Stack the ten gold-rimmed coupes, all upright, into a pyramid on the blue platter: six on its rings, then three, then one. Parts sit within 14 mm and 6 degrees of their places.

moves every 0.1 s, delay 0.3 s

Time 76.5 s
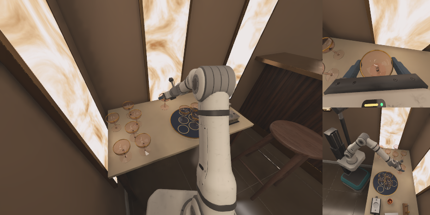C540 R507626442455565561581500559089e535538327 E503540

R555505496500507500500
R544507497500504499500
R531508498500502500500
R516506499500501500500
R506503499
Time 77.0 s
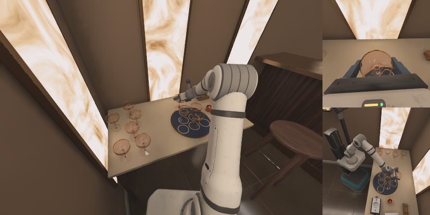C540 R537627440467565568590500543089e546536324 E503540

R500501499
hold
hold
hold
R500505501
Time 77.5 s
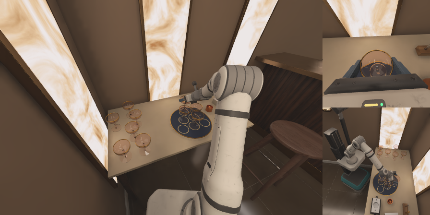C540 R546630439469566569591500542089e549537325 E503540

R500511501
R499513501
R499511500
R500508500
R500506500
R500503500
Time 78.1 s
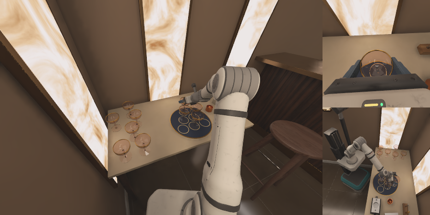C540 R546635440469566569591500542089e549539327 E503540

R500500499
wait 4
R500500500500500500521
hold
hold
hold
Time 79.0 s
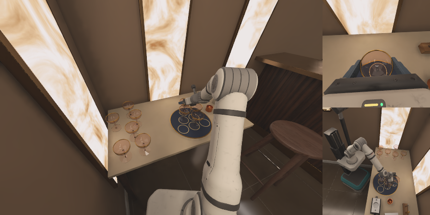C540 R546637440469566569591500542089e550540328 E503540

hold
hold
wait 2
R501492496
R502483492
R501473484
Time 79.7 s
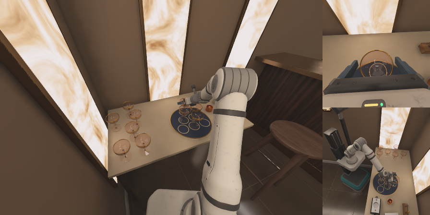C540 R546637440469566569591500542110e550540328 E503540

R497469477500499500500
R488471468499496500500
R479477461499492499500
R471488457498488499500
R466496455498486499500
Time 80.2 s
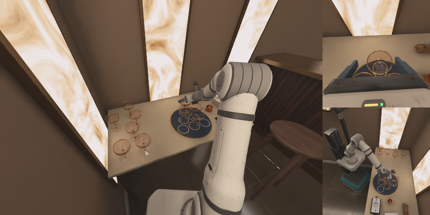C540 R545626432468565568591500543110e549534320 E503540

R464501455498484499500
R464502455498483499500
R464502455497483499500
R464502455497483499500
R464502455498483498500
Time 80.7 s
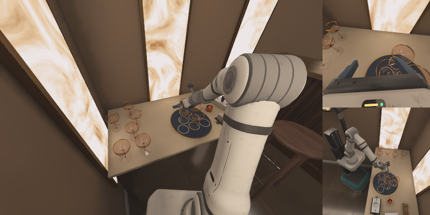C540 R529622410455568558579499562110e544525304 E503540

R464502454498483498500
R464502454498483498500
R465502455498483498500
R465502455499483498500
R465501455499483499500
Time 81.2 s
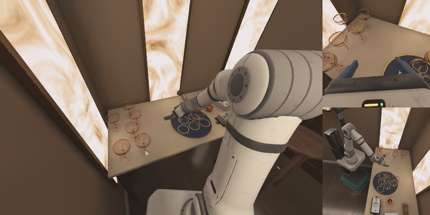C540 R511623386443572540557500582110e540521293 E503540

R466501455499484499500
R466502456499485498500
R467503457499488498500
R469504460499491499500
R474507469499495500500
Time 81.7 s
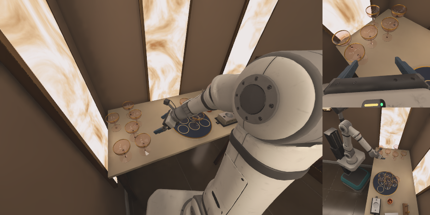C540 R493624363437574521531499595110e536519282 E503540

R480509480
R489508490500499500500
R496504497
hold
hold
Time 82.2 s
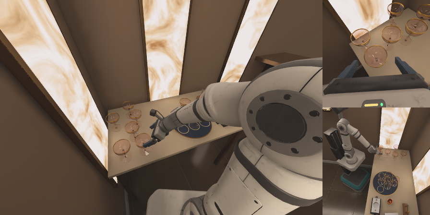C540 R479627347436576514521500598110e535518275 E503540

R500500500
hold
R499502500
R493509502
R487517504
R482522505
R482522505
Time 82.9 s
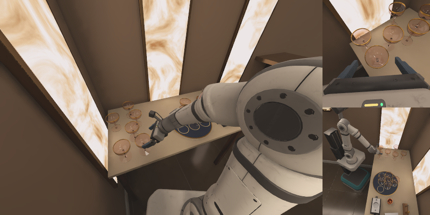C540 R478628347436576513520500598110e535518276 E503540

R486517503
R491511502
R496505501
hold
R500500500
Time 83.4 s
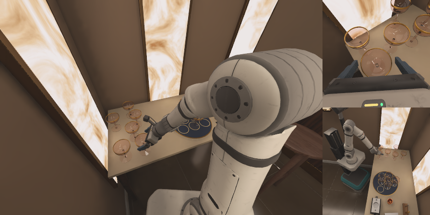C540 R471638349436576513520500598110e529520287 E503540

hold
hold
hold
R500499500500500500474
hold
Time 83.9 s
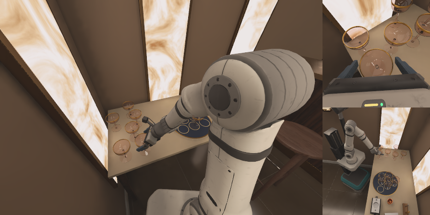C540 R469639349436576513520500598110e528521289 E503540

hold
R500500500
hold
hold
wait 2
R500498500
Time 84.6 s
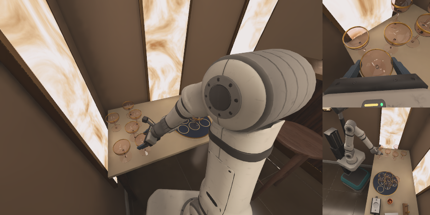C540 R469639349436576513520500598088e528521289 E503540

R500493500
R500484500
R501475501
R508469504
R519469510
R531473516500501500500
